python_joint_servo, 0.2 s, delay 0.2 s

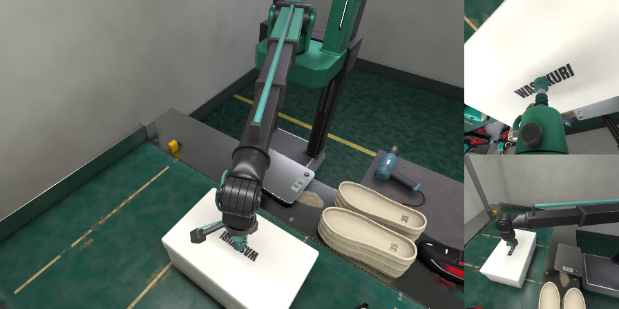R joints -23 90 227 227 0 -90 42, 911 360 910, 0 0 -100, -32 -95 0, 0. Torso joints 600. Camera 1179 543 1547, -56 -42 -71, -60 80 0
arm.servo_j([-0.396, 1.574, 0.227, 0.227, -0.001, -1.572, 0.725])
arm.gripper.move(0.000)
torso.move(0.600)

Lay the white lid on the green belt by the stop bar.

arm.servo_j([-0.396, 1.613, 0.227, 0.227, -0.001, -1.611, 0.725])
